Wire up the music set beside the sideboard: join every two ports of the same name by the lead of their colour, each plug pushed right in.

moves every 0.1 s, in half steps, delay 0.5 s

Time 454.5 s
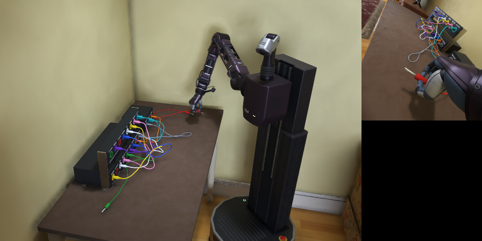C529 R529743716512598486423500436002t515528590i515548591m506538553r492536547l482535543e561638737

Rt502517492i503485490
hold
Rt503517491
hold
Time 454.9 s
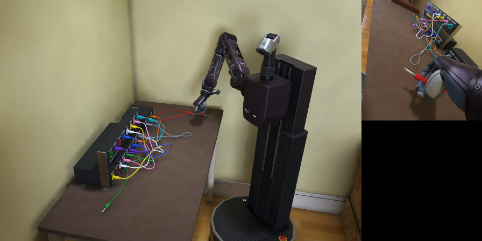C529 R533743710511598483415500447002t515528590i515548591m506538553r492536547l482535543e570639740

hold
Rt503516492
hold
hold
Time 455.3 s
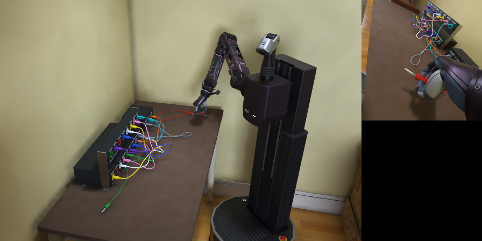C529 R533743710511598483415500447002t514528590i516548591m506538553r492536547l482535543e569639740

B501501500
B504505501
B508510502
B512515504
B517520505
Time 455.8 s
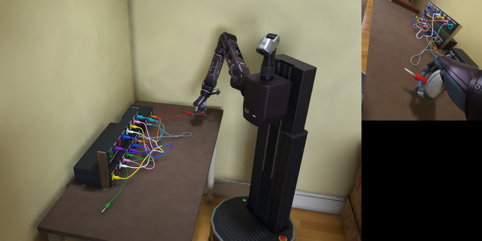C529 R533743710511598483415500447002t515528590i516548591m506538553r492536547l482535543e569639740

B521525506
B525529507
B528534509
B532538510
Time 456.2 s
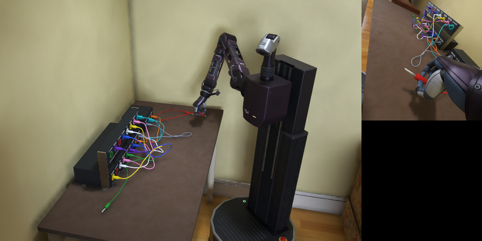C529 R533743707511598483416500446002t515528590i516548591m506538553r492536547l482535543e569639738

B535542510
B538546511
B540549512
B543552513
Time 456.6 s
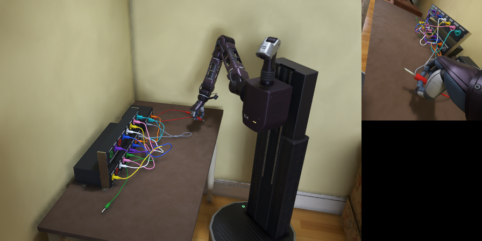C529 R528743691511598483417500445002t515528590i516548591m506538553r492536547l482535543e564639724

B544553513
B545555514
B547557515
B548558515
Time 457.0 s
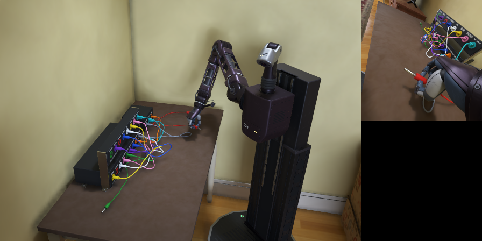C529 R522743666512598483418500442002t515528590i516548591m506538553r492536547l482535543e557639701

B549559514
B548559514
B549559514
B548558515
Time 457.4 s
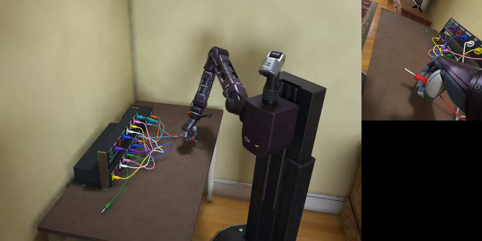C529 R515743634512598484421500439002t515528590i516548591m506538553r492536547l482535543e549639671

B547557514
B545555514
B543552513
B541549512
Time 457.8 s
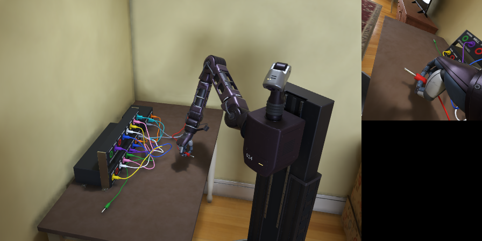C529 R509743598513598484423500436002t515528590i516548591m506538553r492536547l482535543e541639637

B538546511
B536543511
B532539510
B529535509
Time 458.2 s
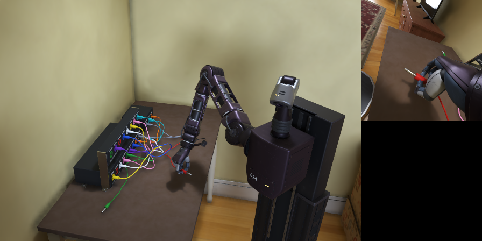C529 R504743564514598485426500433002t515528590i516548591m506538553r492536547l482535543e535639604

B526531507
B522526506
B518521505
B513517505
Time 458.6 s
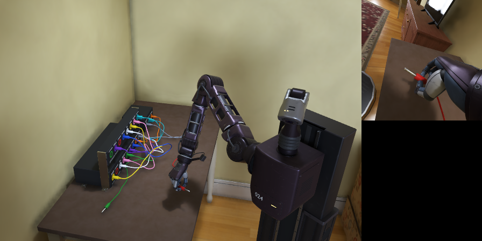C529 R502743536514598485428500430002t515528590i516548591m506538553r492536547l482535543e531639576

B510512503
B506507501
hold
hold
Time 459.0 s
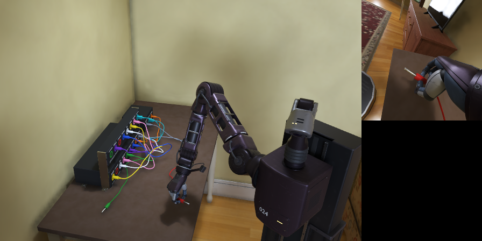C529 R501743518515598486430500429002t515528590i516548591m506538553r492536547l482535543e529639557

hold
R500502494500502500500
hold
hold
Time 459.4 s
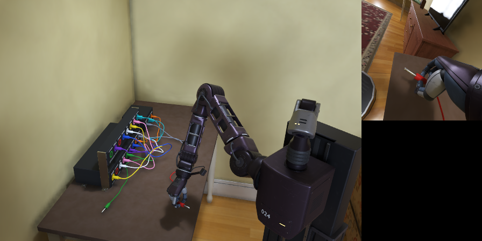C529 R501743513515598486430500428002t515528590i516548591m506538553r492536547l482535543e529639550

hold
R501502496
R500502497
R490498504503508500500
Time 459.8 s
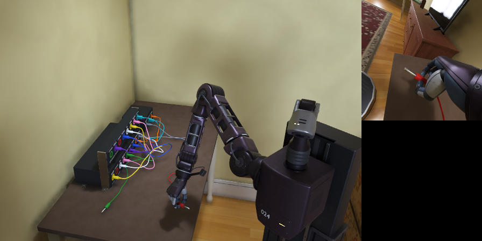C529 R501743513515598485430500429002t515528590i516548591m506538553r492536547l482535543e529639550

R479496515506518500500
R464492530507528501500
R456490538510534501500
R452488542510538501500
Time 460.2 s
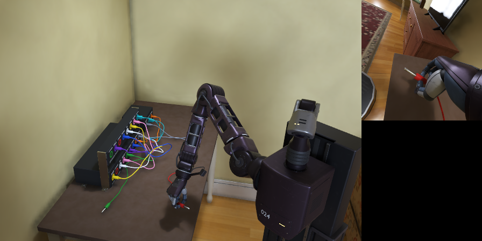C529 R501743513515598485430500429002t515528590i516548591m506538553r492536547l482535543e529639550

R450488544511542500500
R452490539508542500500
R453494538507542499500
R457496537506540497500
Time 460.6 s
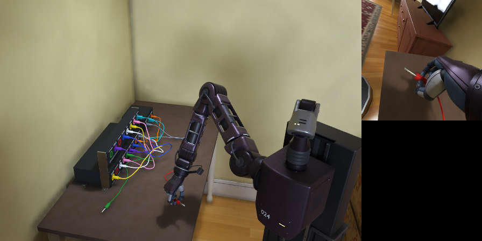C529 R496741517513598487421502438002t515528590i516548591m506538553r492536547l482535543e532638551

R460498537506540494500
R463498534504540496500
R464500532504542496500
R467500532503542497500
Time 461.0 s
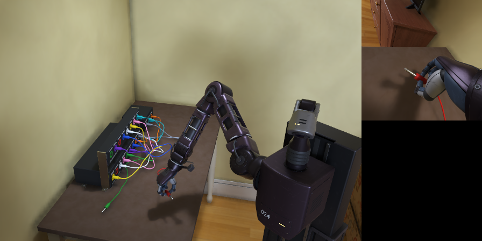C529 R486739527510599490408506462002t515528590i516548591m506538553r492536547l482535543e537639553

R467500532501542496500
R469502531500542497500
R470504530499542496500t504515492
R473506530497540497500
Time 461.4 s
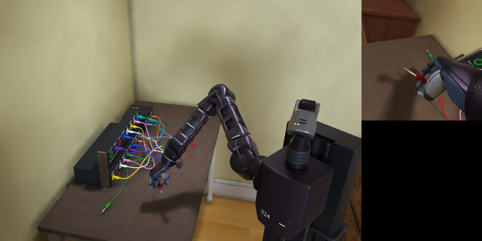C529 R478737536510599490401509489002t515528590i516548591m506538553r492536547l482535543e541644556

R474506531496540499500
R476506530496540499500
R477508528496542499500t501516492i503484489
R480508528494542500500
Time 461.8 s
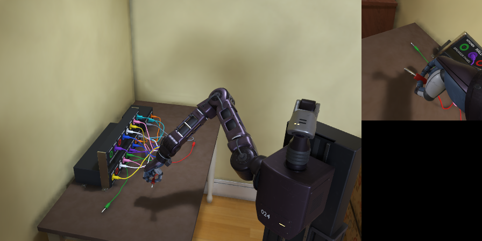C529 R471737543509599487402511517002t515528590i516548591m506538553r492536547l482535543e541649558

R480510528494540503500
R483510528494540503500
R483512525494540503500
R484514524494540503500
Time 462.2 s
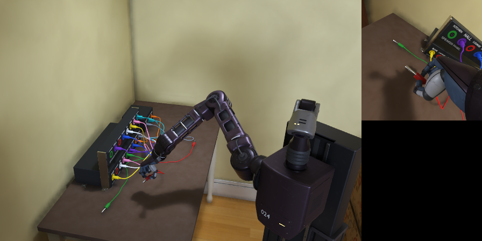C529 R466737550507598482411514543002t517528590i516548591m506538553r492536547l482535543e539652558

R486514523493538504500
R487514521493538504500
R487514521494538506500
R489514520496538507500
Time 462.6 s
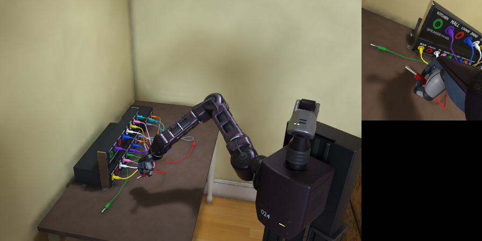C529 R462739557500597477426515565002t517528590i515548591m506538553r492536547l482535543e536655559

R489514517496536507500
R491514517496534507500e490526501
R490516516496534507500
R493516516496534507500
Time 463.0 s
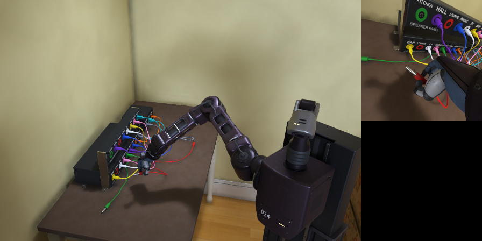C529 R459741562490596473445517581002t517528590i515548591m506538553r492536547l482535543e533658559

R494516514497534508500
R496516513497534508500
R493516513497534508500
R493516513497534508500
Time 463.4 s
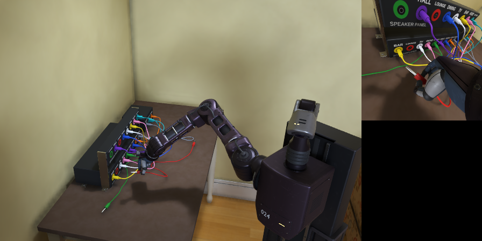C529 R456744567479594474465518592002t517528590i515548591m506538553r492536547l482535543e531661558

R491518511499532510500
R491518511500530508500
R490518513500530508500
R484518513499528507500t500516492i504484488
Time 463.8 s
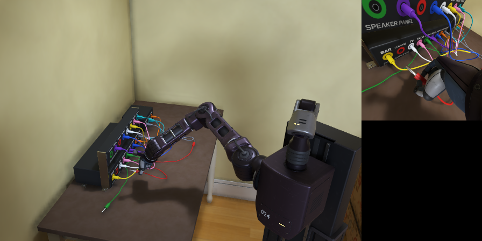C529 R454747571468592477486519597002t517528590i515548591m506538553r492536547l482535543e529664558

R477518514499526507500
R466520514500520506500
R457522514501514504500
R456520510t502518490i504484490
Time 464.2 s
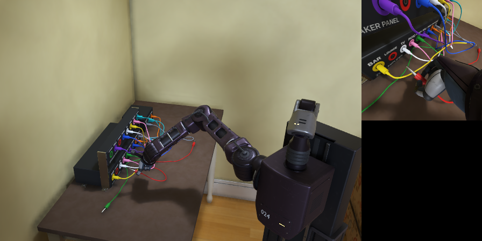C529 R452750574458589484506520598002t517528590i515548591m506538553r492536547l482535543e525667557

R462514507
R477506500
R493502496
Rt501517491
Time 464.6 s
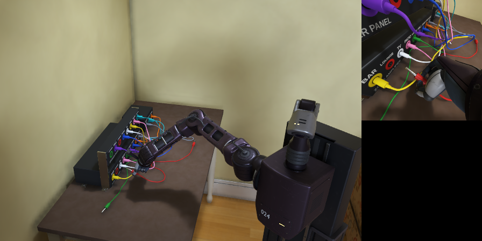C529 R446753578452587491520522596002t515528590i515548591m506538553r492536547l482535543e519671554

hold
Rt501516491i503485490
hold
Rt502515492i503486491
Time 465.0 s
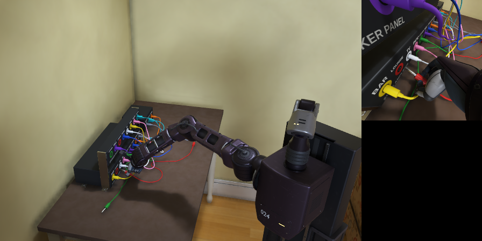C529 R439756581451587492522521595002t515528590i515548591m506538553r492536547l482535543e511675549

R504500493499500499500
hold
hold
hold
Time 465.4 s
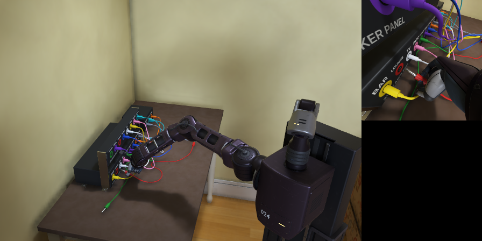C529 R439756581451587492522521595002t514528590i516548592m506538553r492536547l482535543e511675549

hold
hold
R506502492
hold
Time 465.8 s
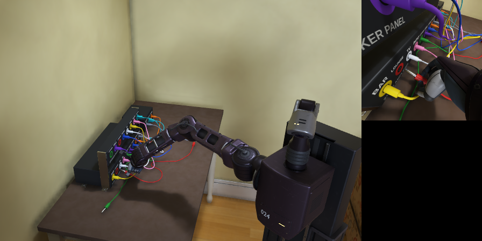C529 R439756581451587491522522595002t514528590i516548592m506538553r492536547l482535543e511675549

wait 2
R503502494500500494500
R503502494499498490500
R503502494497498489500
R503502494497498489500
R503502494497496489500
R503502494497496489500
R501500496497498489500
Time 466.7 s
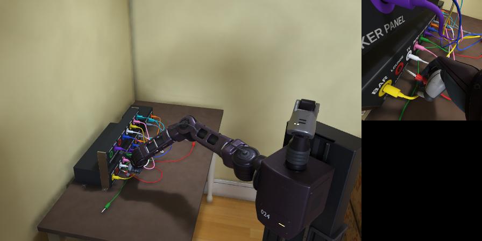C529 R439756581452587491522521595002t514528590i516548592m506538553r492536547l482535543e510675549

R503500494499498487500
R504500493499498487500
R504500493497496489500
R503500494497498489500
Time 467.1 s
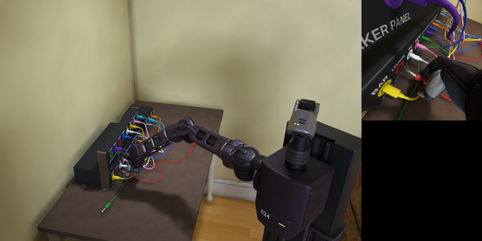C529 R439757581459591489522521595002t514528590i516548592m506538553r492536547l482535543e508676547

R500500494499498490500
R496498493499498493500
R494498491499500499500
R499496493503502511500
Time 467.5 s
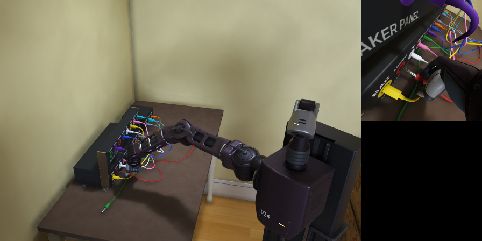C529 R438757581466593487522521595002t514528590i516548592m506538553r492536547l482535543e505677544

R504496493507506524500
R507494490508508534500
R509496492507508535500
R507496490507508535500
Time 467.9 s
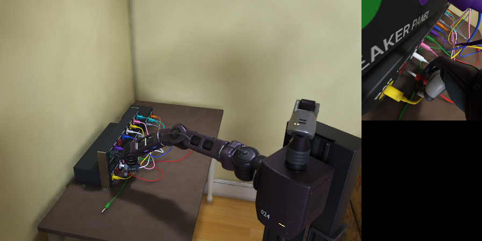C529 R437758582473595485522521595002t514528590i515548592m506538553r492536547l482535543e501680540

R507496490507506533500
R507496490504504521500
R506498492501502510500
R504500493
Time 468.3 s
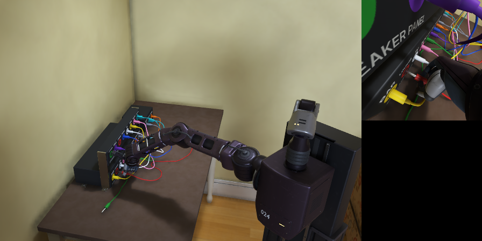C529 R435757583460591489522521595002t514528590i515548592m506538553r492536547l482535543e504678543

hold
Rt502514493i503486492
hold
Ri503487492
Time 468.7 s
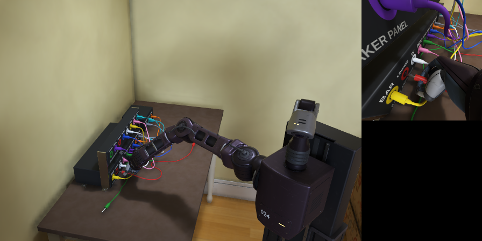C529 R435756582441581495521521595002t514528590i515548592m506538553r492536547l482535543e509676547

Rt502513493
Rt502513494i503488493
Rt502512494
hold
